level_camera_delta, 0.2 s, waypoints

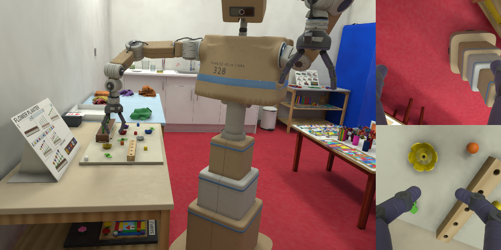R -355 443 1390, 0 100 0, 84 0 54, 43, tips 0 -30 146, 0 29 147. L 365 87 855, 0 100 0, -85 0 53, 126, tips 0 75 146, 0 -74 147. Base. Camera 562, 1 27 96, 100 -5 0

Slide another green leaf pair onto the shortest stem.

R498516471500497500501t500500500i500501500 L500500500 B500500500
